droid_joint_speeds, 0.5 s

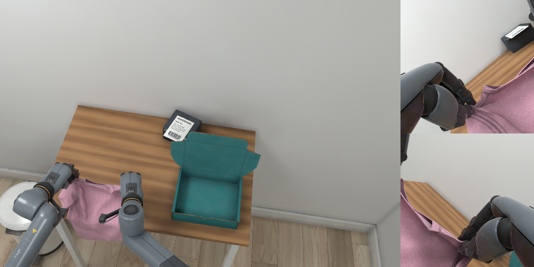R joints 65 29 -83 74 1 -37 89, 724 63 108, 42 16 -89, 84 31 45, 0, tips 16 39 124, 24 50 125, 6 51 126, -13 47 121. L joints 16 14 -6 96 6 -47 12, 696 254 106, 44 -3 -90, -90 5 -44, 0, tips 15 -47 120, 24 -56 125, 6 -53 124, -13 -48 121. Torso joints 636. Base. Camera 129 -246 1323, 58 9 -81, 25 -97 8

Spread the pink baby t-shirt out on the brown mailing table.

[0.06, -0.32, -0.01, -0.67, 0.10, 0.36, -0.09, 1.00, 0.000, 0.000, 0.000, 0.000, 0.000, 0.000, 0.000, 0.000, 0.000, 0.000, 0.000, 0.000, 0.28, 0.05, -0.01, -0.48, 0.13, 0.19, -0.07, 1.00, 0.000, 0.000, 0.000, 0.000, 0.000, 0.000, 0.000, 0.000, 0.000, 0.000, 0.000, 0.000, 0.000, 0.000, 0.000, 0.000]
